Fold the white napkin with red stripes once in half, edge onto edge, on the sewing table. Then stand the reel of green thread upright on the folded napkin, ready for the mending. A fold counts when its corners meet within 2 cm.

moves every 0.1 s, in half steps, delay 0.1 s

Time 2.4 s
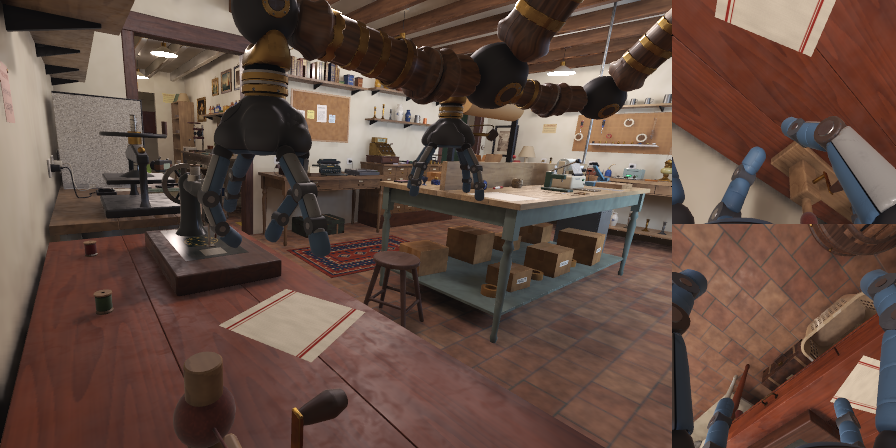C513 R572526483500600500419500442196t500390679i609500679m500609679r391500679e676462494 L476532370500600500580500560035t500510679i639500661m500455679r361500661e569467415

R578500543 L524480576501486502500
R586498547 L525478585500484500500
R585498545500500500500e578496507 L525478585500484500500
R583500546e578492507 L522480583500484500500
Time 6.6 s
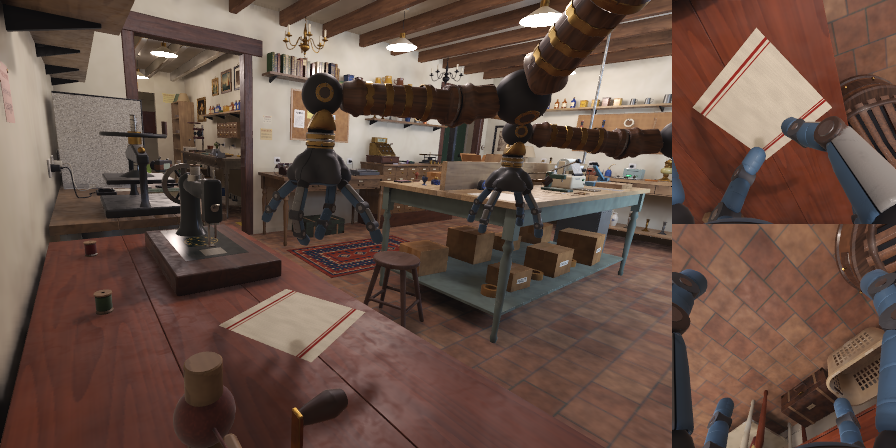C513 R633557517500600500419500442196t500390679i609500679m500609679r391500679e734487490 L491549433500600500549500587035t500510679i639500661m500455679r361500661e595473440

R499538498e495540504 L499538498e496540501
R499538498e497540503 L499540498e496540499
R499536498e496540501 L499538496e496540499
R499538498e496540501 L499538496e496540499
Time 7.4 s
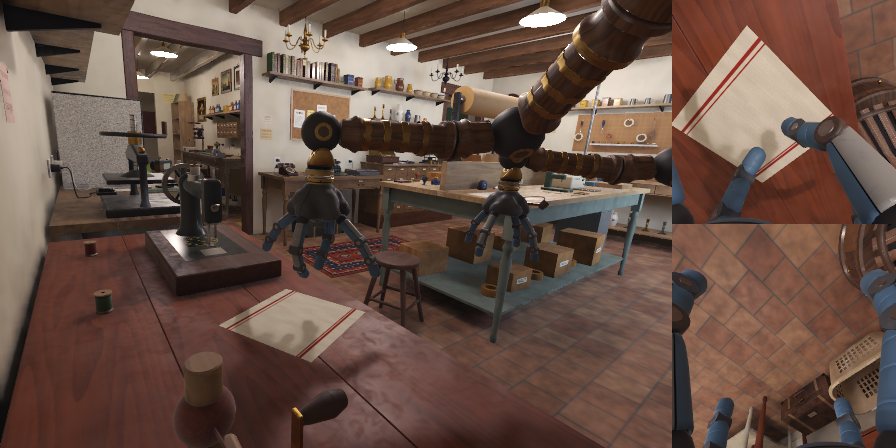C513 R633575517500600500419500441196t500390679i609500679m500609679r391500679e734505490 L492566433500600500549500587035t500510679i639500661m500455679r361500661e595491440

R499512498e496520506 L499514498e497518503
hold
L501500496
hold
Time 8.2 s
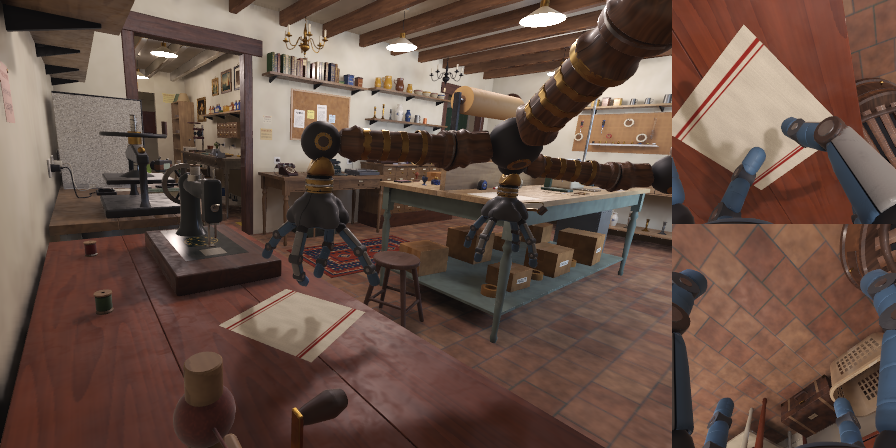C513 R633578517500600500419500442196t500390679i609500679m500609679r391500679e734509491 L491570433500600500549500587035t500510679i639500661m500455679r361500661e595495440

L496548495
L496554495
L498548494
L499536496
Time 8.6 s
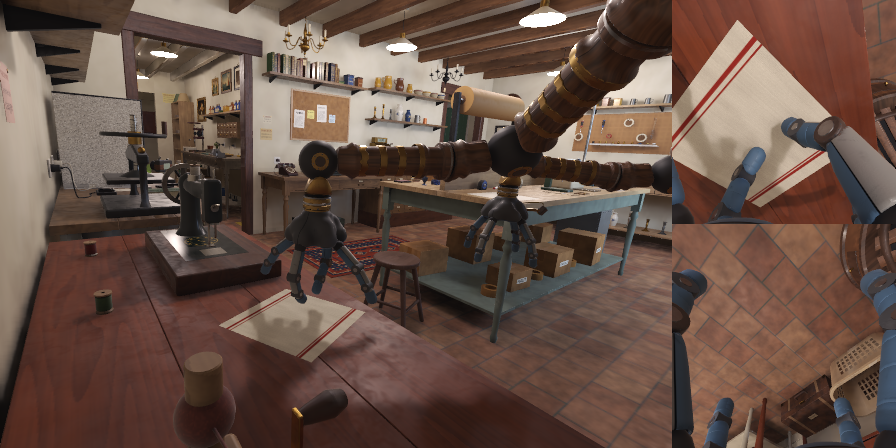C513 R633578517500600500419500442196t500390679i609500679m500609679r391500679e734509491 L491581432500600500549500587035t500510679i639500661m500455679r361500661e594499438

L499518496500500500500
L499506496
hold
hold
L499502496
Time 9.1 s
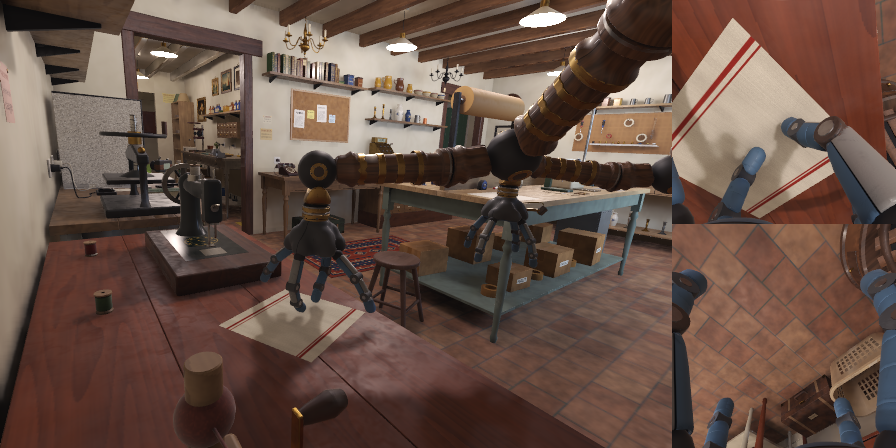C513 R633578517500600500419500442196t500390679i609500679m500609679r391500679e734509491 L490585432500600500549500587035t500510679i639500661m500455679r361500661e594501436

L501506496
L501510497
L499510498
L499510498
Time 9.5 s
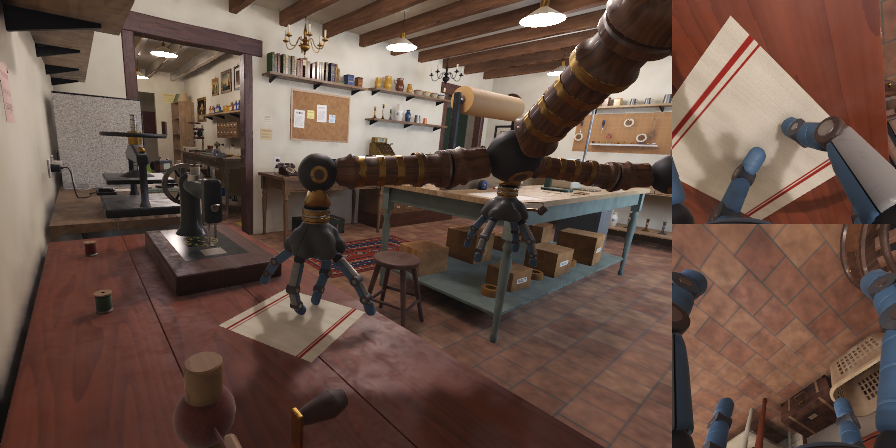C513 R633578517500600500419500442196t500390679i609500679m500609679r391500679e734509491 L491586432500600500549500587035t500510679i639500661m500455679r361500661e594502436

L499500498
hold
L499500498
hold
hold
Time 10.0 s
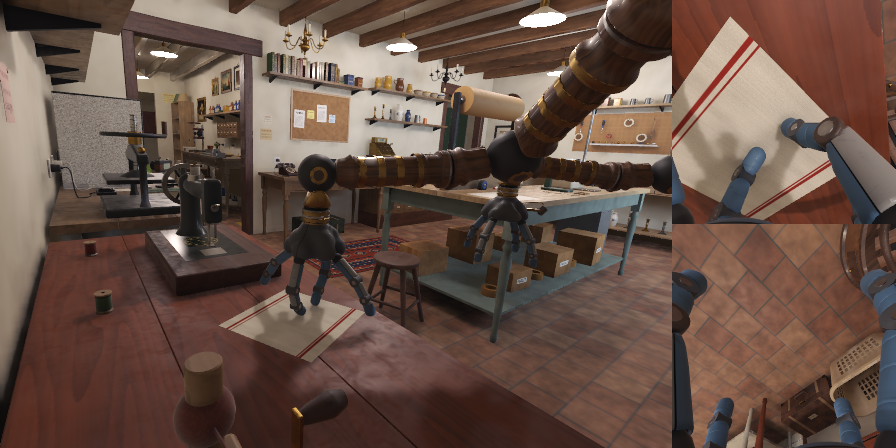C513 R633578517500600500419500442196t500390679i609500679m500609679r391500679e734509491 L490586432500600500549500587034t500509679i639500661m500455679r361500661e594502436

hold
L507502502500504500500
L516504509500510500500
L527504518502518499500
L539504527502526499500
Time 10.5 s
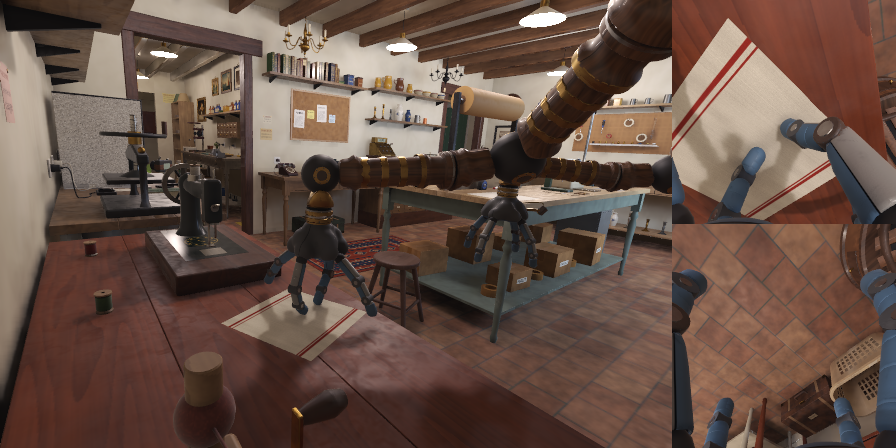C513 R633578517500600500419500441196t500390679i609500679m500609679r391500679e734509491 L493587433500600500554500584033t500508678i639500661m500455679r361500661e595503436

L545504531500530500500
L547504533500532500500
L545504531501530497500
L542504530501528497500
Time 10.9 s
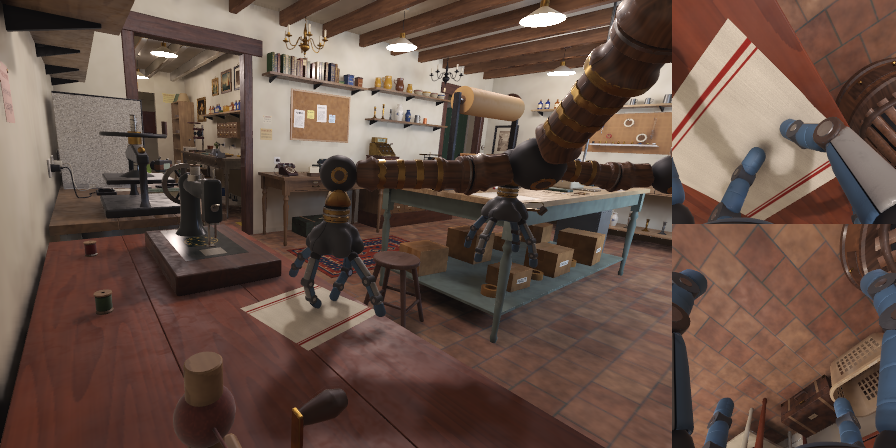C513 R633578517500600500419500442196t500390679i609500679m500609679r391500679e734509491 L501587440499600500569501572033t500508678i639500661m500455679r361500661e605505433

L536504524501524497500
L526500514501516497500
L513488506502508499500
L503474501e501486510
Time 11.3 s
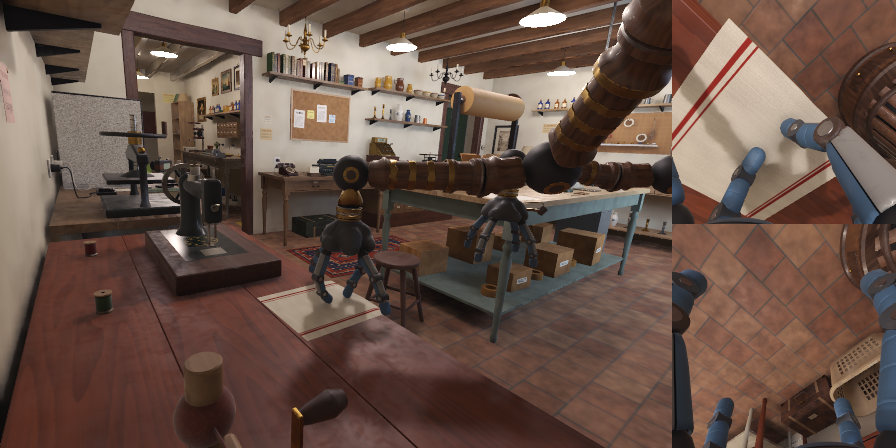C513 R633578517500600500419500442196t500390679i609500679m500609679r391500679e734509491 L509586445500600500581500559034t500509679i639500661m500455679r361500661e611507431

L499478498
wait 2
L499498498
hold
L502498499499500503500
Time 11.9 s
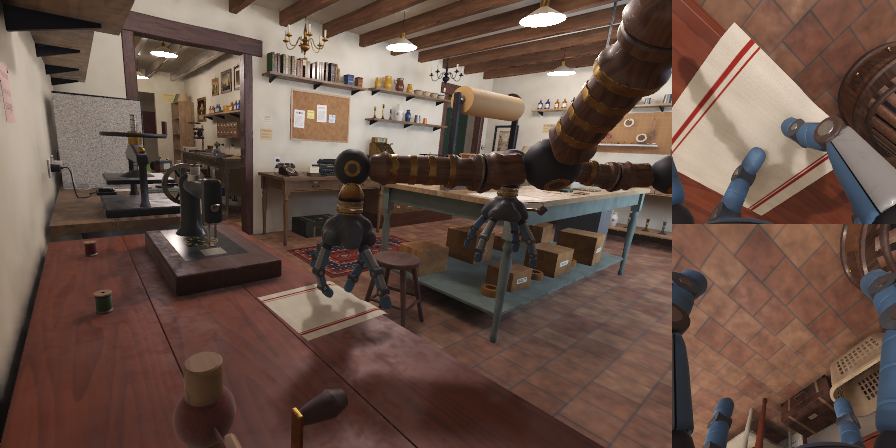C513 R633578517500600500419500442196t500390679i609500679m500609679r391500679e734509491 L509583445500600500581500559035t500509679i639500661m500455679r361500661e612505432

L508496506493500511500
L516496509485500518500
L523496513481500524500
L526496514481500525500
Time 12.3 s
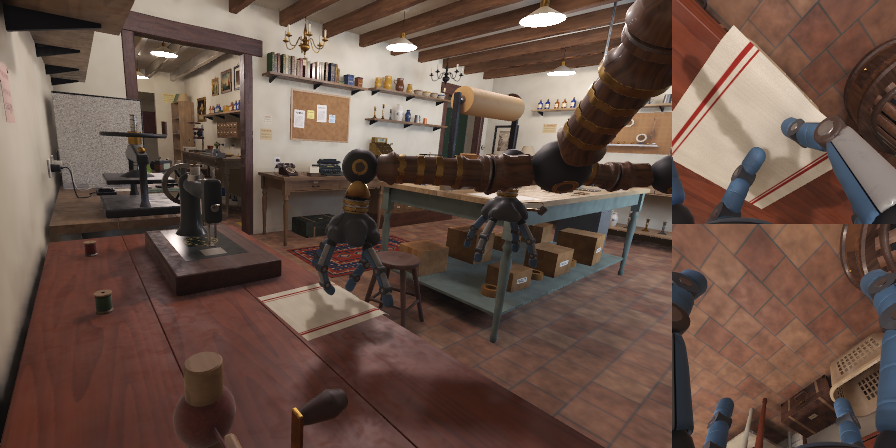C513 R633578517500600500419500442196t500390679i609500679m500609679r391500679e734509491 L510582447493600495581509559035t500509679i639500661m500455679r361500661e618506430

L524498515482500527500
L525500517480500528500
L525500517479500526500
L525502517479500526500
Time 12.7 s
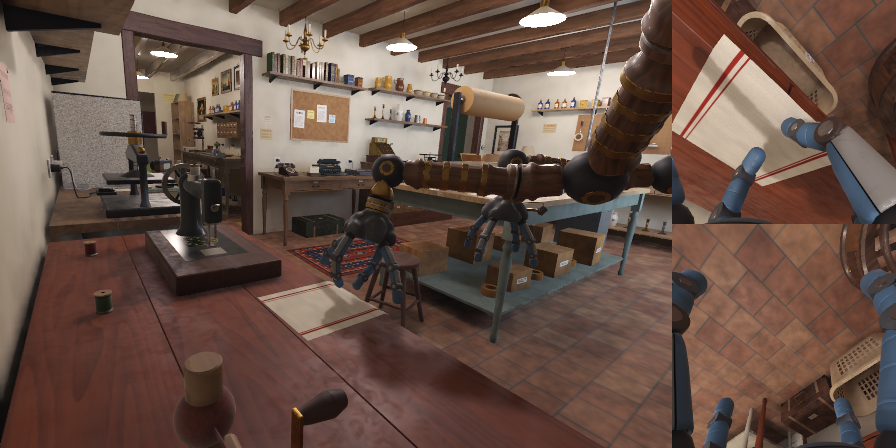C513 R633578517500600500419500441196t500390679i609500679m500609679r391500679e734509491 L515582450473594480576534556035t500509679i639500661m500455679r361500661e630511422

L524508515480500528500
L524518515481502525500
L518538511484502522500
L508550504489500518500e487522481
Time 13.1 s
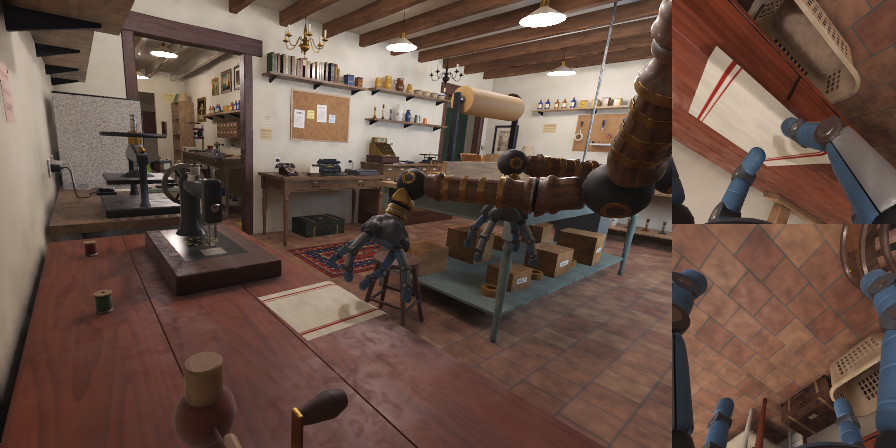C513 R633578517500600500419500442196t500390679i609500679m500609679r391500679e734509491 L519583453457584468568554550035t500509679i639500661m500455679r361500661e635516414

L490548489491500511500
L476530481494500508500
L473496477
L479468482
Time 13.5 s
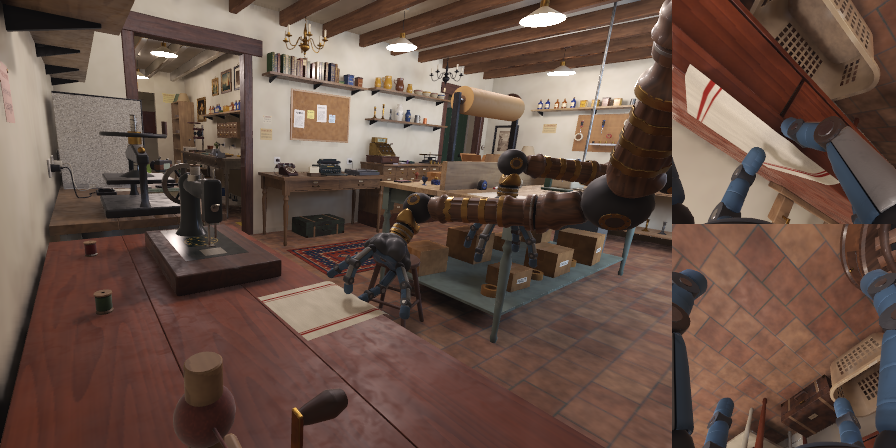C513 R633578517500600500419500442196t500390679i609500679m500609679r391500679e734509491 L518593452446574461560567544035t500509679i639500661m500455679r361500661e632521410

L487462487
L493470492
L496484495
hold
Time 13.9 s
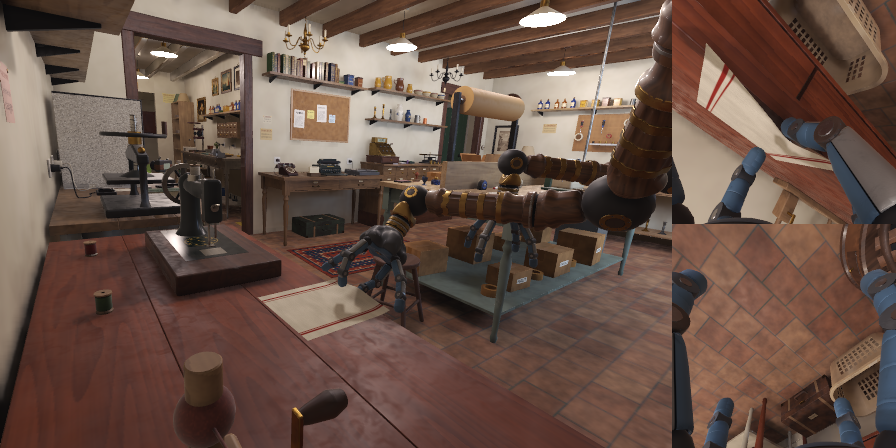C513 R633578517500600500419500442196t500390679i609500679m500609679r391500679e734509491 L515587450446574461560567544035t500509679i639500661m500455679r361500661e632520410

hold
hold
Lm500505500
Lm500506502
Lm500506501
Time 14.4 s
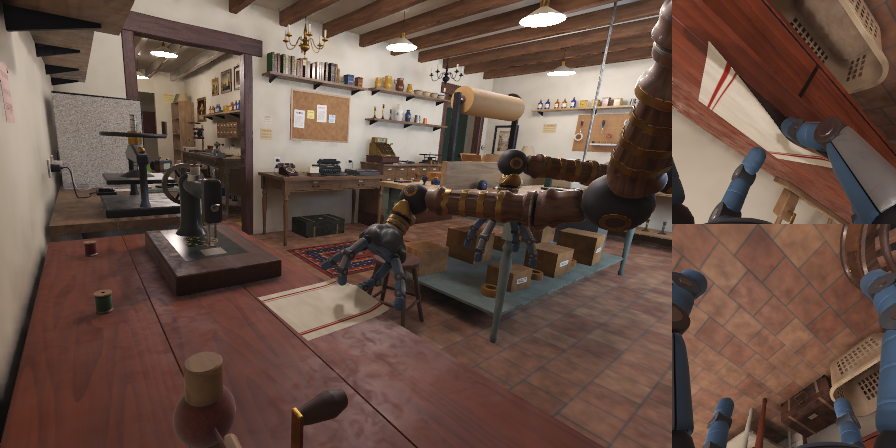C513 R633578517500600500419500442196t500390679i609500679m500609679r391500679e734509491 L515586450446574461560567544034t500509679i639500661m500456679r361500661e632520410

Lm500506501
Lm500506501
Lm500506501
Lm500506501
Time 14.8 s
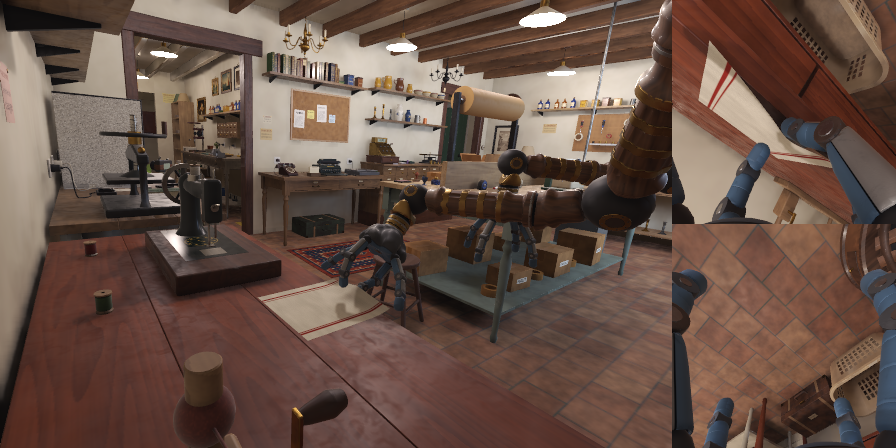C513 R633578517500600500419500442196t500390679i609500679m500609679r391500679e734509491 L515586450446574461560567544026t500509679i639500661m500463681r361500661e632520410

Lm500506501
Lm500506501
Lm500506501
Lm500507500
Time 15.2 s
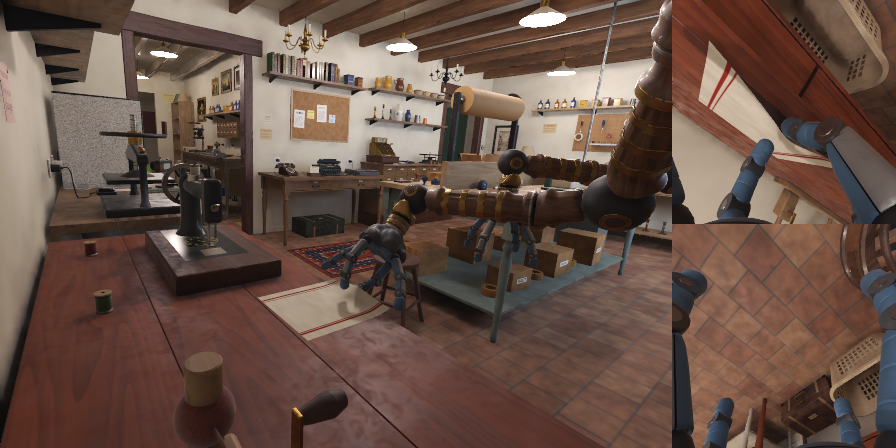C513 R633578517500600500419500442196t500390679i609500679m500609679r391500679e734509491 L515586450446574461560567544020t500509679i639500661m500470682r361500661e632520410

Lm500509498
Lm500510497
Lm500511496
Lm500510496
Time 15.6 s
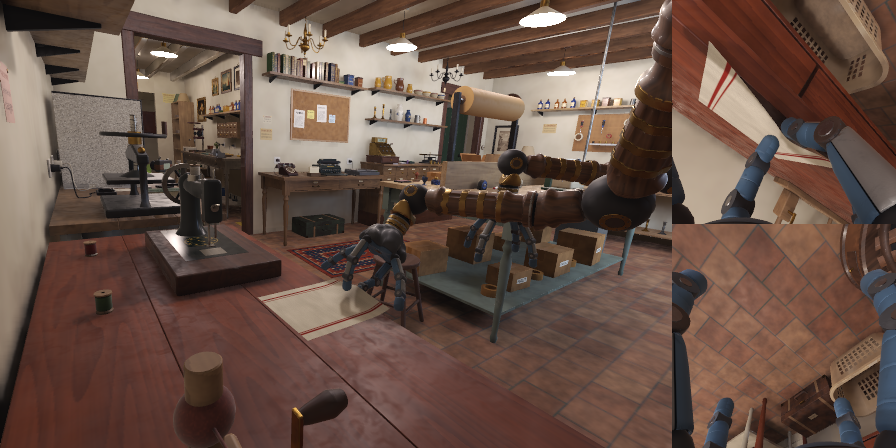C513 R633578517500600500419500442196t500390679i609500679m500609679r391500679e734509491 L515586450446574461560567544011t500509679i639500661m500478681r361500661e632520410

Lm500510496
L497496497m500509496
L491488492502500495500m500509496
L485478488505500490500m500509496
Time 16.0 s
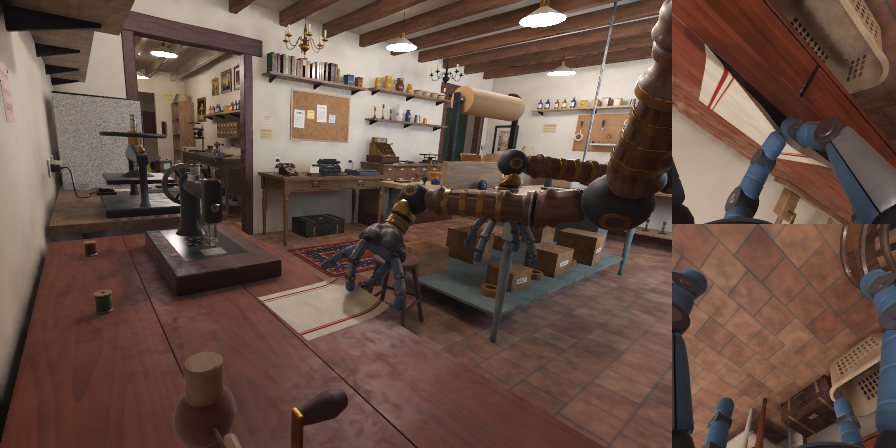C513 R633578517500600500419500442196t500390679i609500679m500609679r391500679e734509491 L515585450446574461560567544000t500509679i639500661m500490677r361500661e632520410

L476466481510500486500e496476533
L468456475514498480500
L462452469518498477500
L459454467519498476500
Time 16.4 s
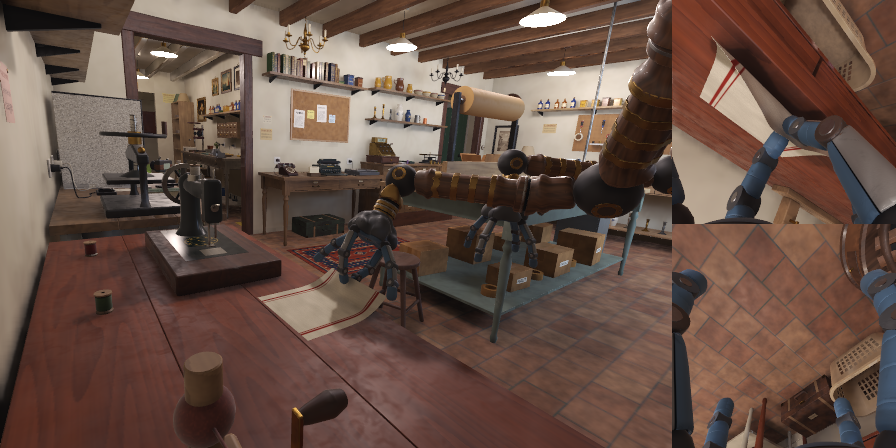C513 R633578517500600500419500441196t500390679i609500679m500609679r391500679e734509491 L510579446455582466567557549000t500512680i639500661m500493676r361500661e631516417

L456462464519498475500
L454470463520500472500
L451480462521500474500
L448490459521498474500
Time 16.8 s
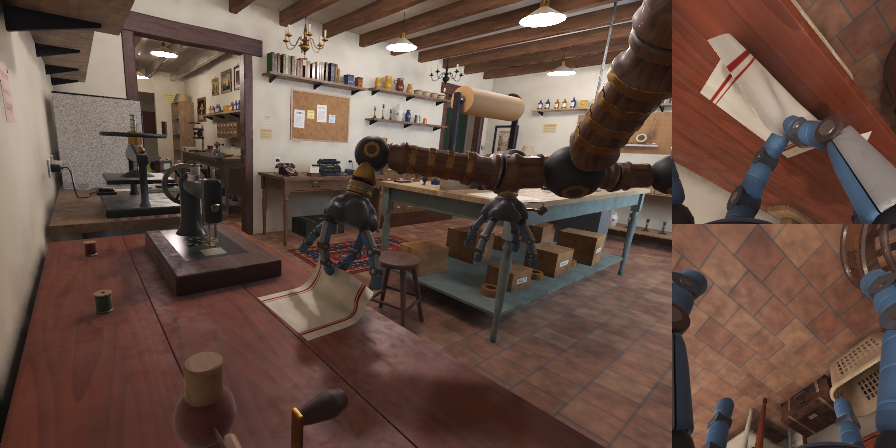C513 R633578517500600500419500442196t500390679i609500679m500609679r391500679e734509491 L500570439475595481576532556000t500512680i639500661m500493676r361500661e621508428

L447504457521498474500
L447518457521500474500
L450530460519500475500e391482514
L453536461518500477500e392484505
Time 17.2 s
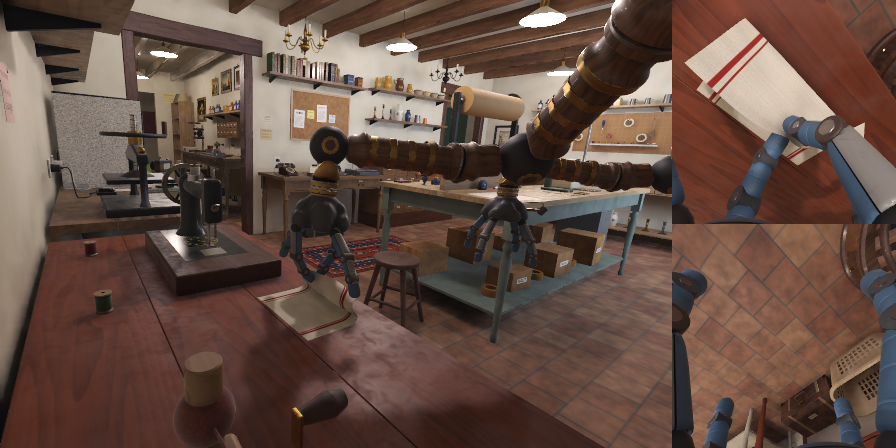C513 R633578517500600500419500442196t500390679i609500679m500609679r391500679e734509491 L489573431495600495580507560000t500512680i639500661m500494676r361500661e600503435

L459540467516500480500
L465540472515500482500
L476534479514500485500
L484526484509500490500
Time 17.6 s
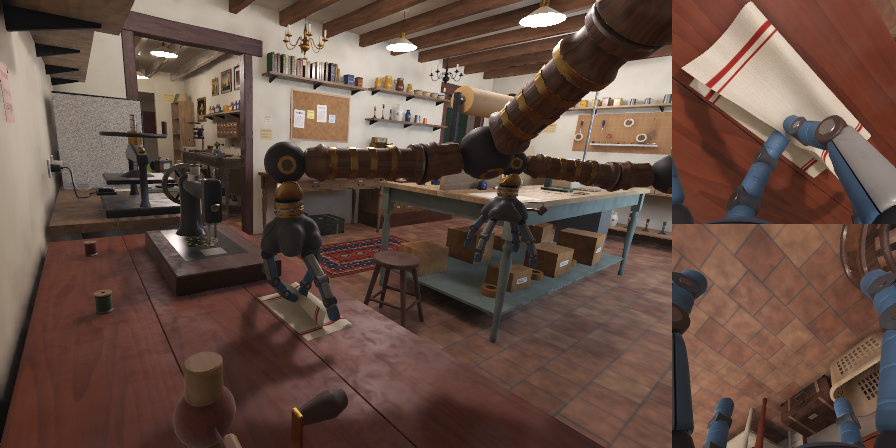C513 R633578517500600500419500442196t500390679i609500679m500609679r391500679e734509491 L481582425510599507580488559000t500512680i639500661m500494675r361500661e578501435

L493512492504500494500
L499502496
hold
hold
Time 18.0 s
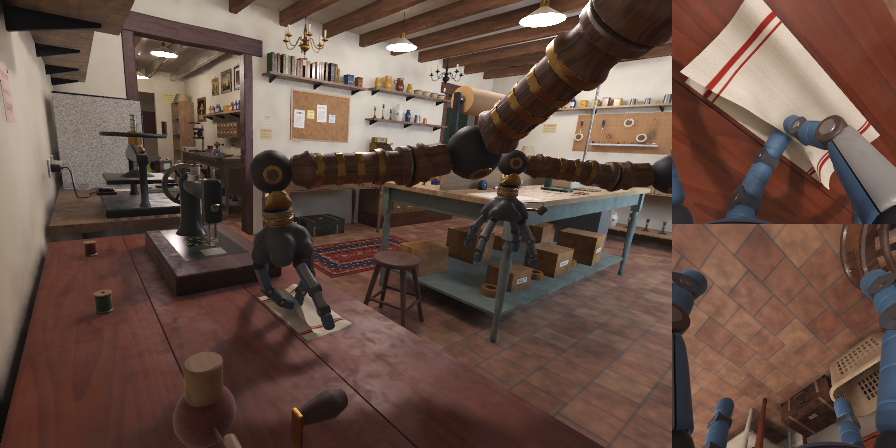C513 R633578517500600500419500441196t500390679i609500679m500609679r391500679e734509491 L480584424515598510579482559000t500513681i639500661m500495675r361500661e571501433

hold
hold
hold
hold
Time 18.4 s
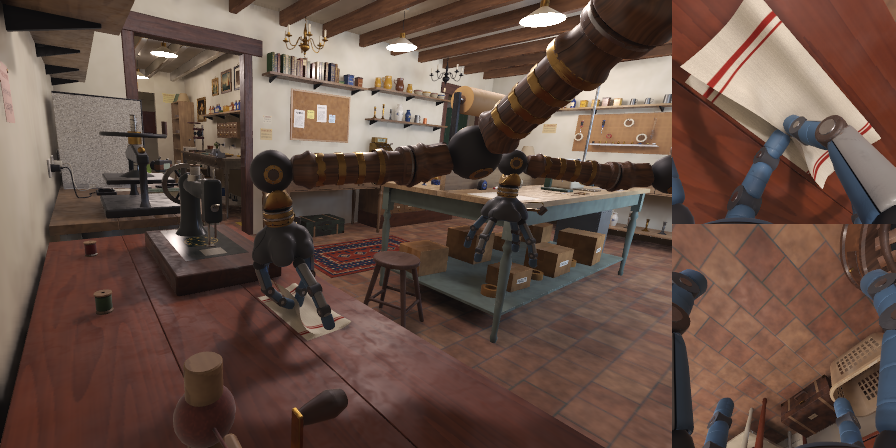C513 R633578517500600500419500441196t500390679i609500679m500609679r391500679e734509491 L480584424514598510579483559000t500513681i639500661m500495675r361500661e571501433

hold
hold
hold
hold
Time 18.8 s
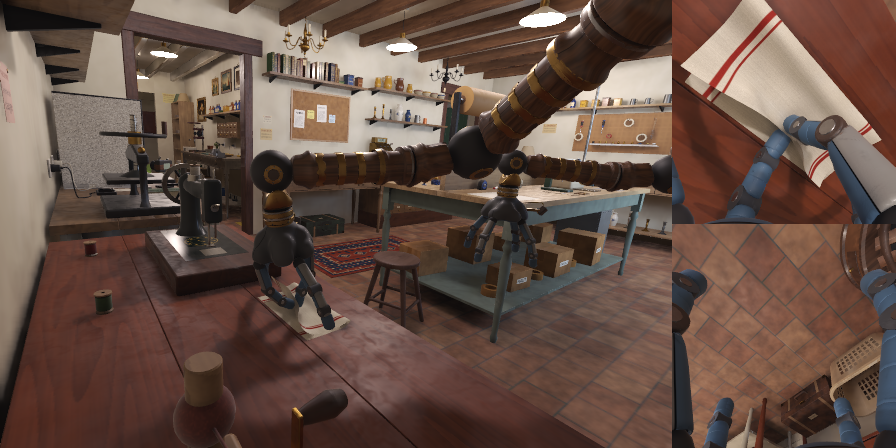C513 R633578517500600500419500441196t500390679i609500679m500609679r391500679e734509491 L480584424514599510579483559000t500513681i639500661m500495675r361500661e571501433

hold
hold
hold
hold
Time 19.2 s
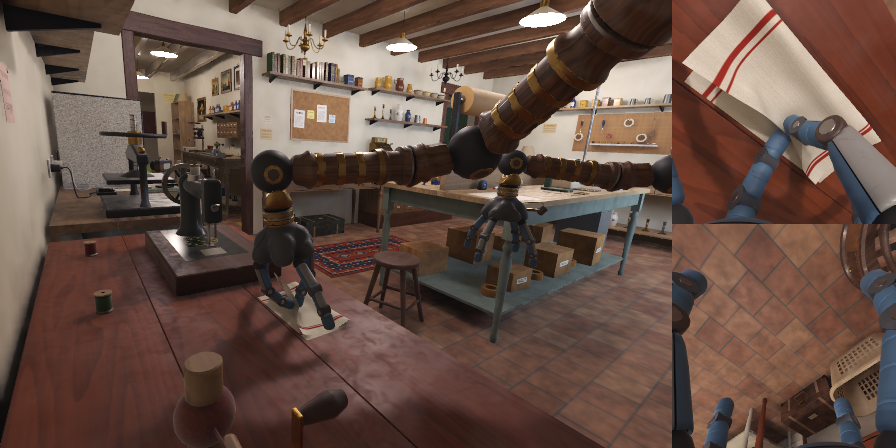C513 R633578517500600500419500442196t500390679i609500679m500609679r391500679e734509491 L480584424514599510579483559000t500513681i639500661m499495675r361500661e571501433

hold
hold
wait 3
Lm501493502
Lm501494501
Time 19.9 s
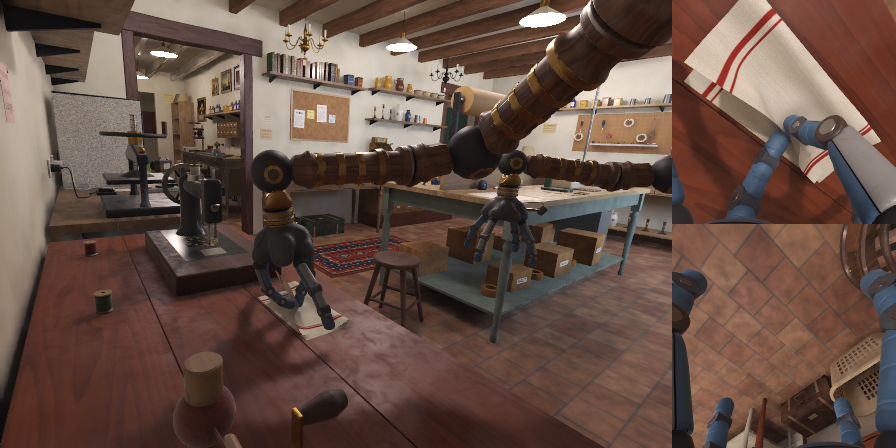C513 R633578517500600500419500442196t500390679i609500679m500609679r391500679e734509491 L480584424514599510579483559000t500513681i639500661m499495675r361500661e571501433

hold
Lm500494501
Lm500494501
hold
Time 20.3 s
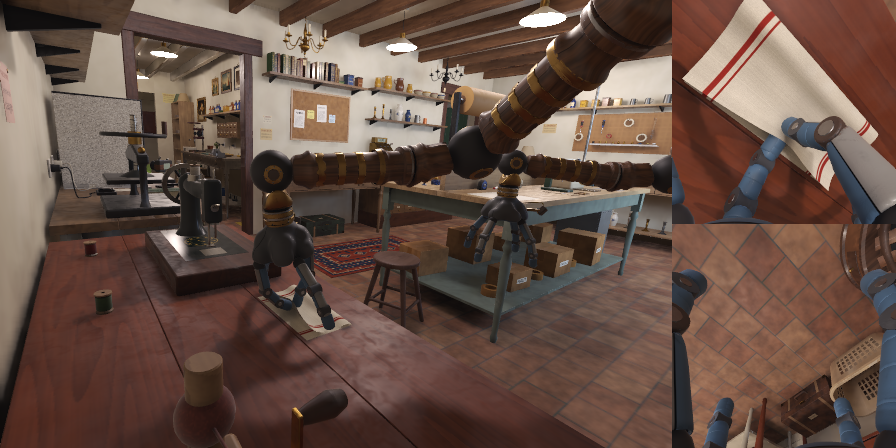C513 R633578517500600500419500442196t500390679i609500679m500609679r391500679e734509491 L480584424514599510579483559002t500510679i639500661m500488676r361500661e571501433

Lm500494500
Lm500494500
Lm500494500
Lm500494500
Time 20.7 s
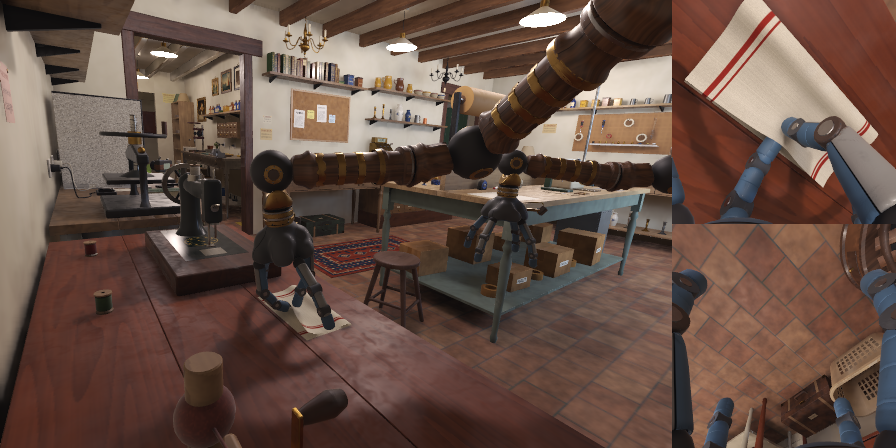C513 R633578517500600500419500442196t500390679i609500679m500609679r391500679e734509491 L480584424514599510579483559008t500510679i639500661m500482676r361500661e571501433

Lm500494500
Lm500494500
Lm500494500
Lm500494500
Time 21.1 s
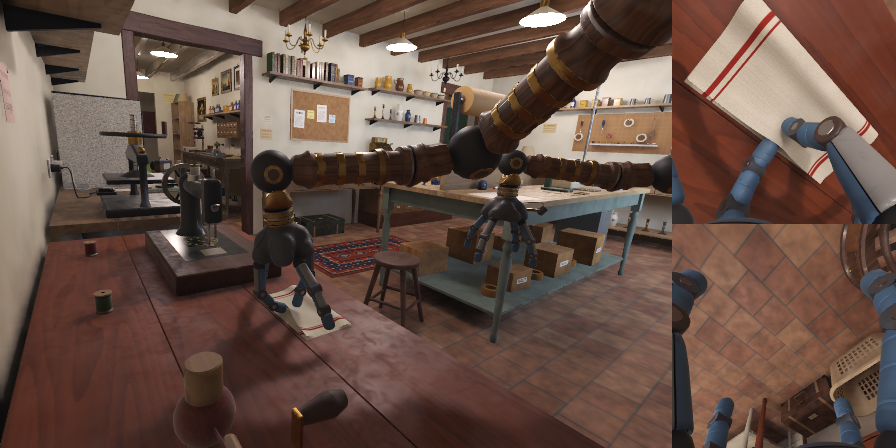C513 R633578517500600500419500442196t500390679i609500679m500609679r391500679e734509491 L480584424514599510579483559015t500510679i639500661m500475676r361500661e571501433

L499496498m500493500
L499486498m500492501
L499472496m500492502
L501454496m500491502
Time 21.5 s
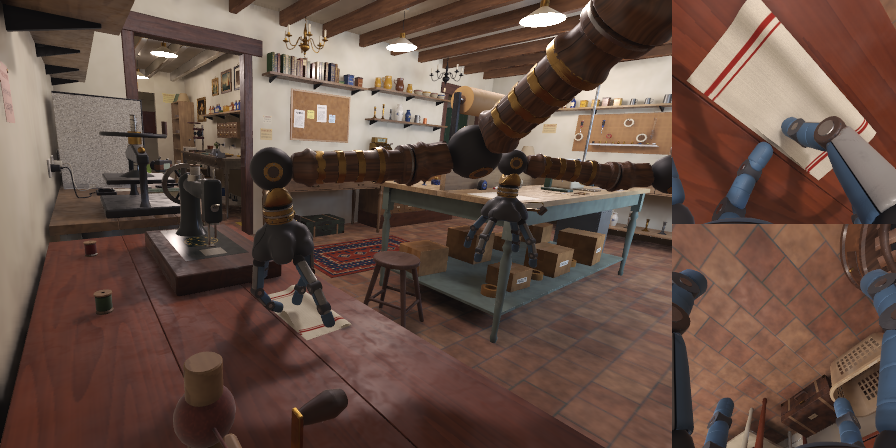C513 R633578517500600500419500442196t500390679i609500679m500609679r391500679e734509491 L480582424514599510579483559023t500510679i639500661m500467676r361500661e571501433

L497438497502498499500m500491502
L482426498501496502500m500492501e483466518
L460426495502492506500m500492501
L432448492505488513500m500492501
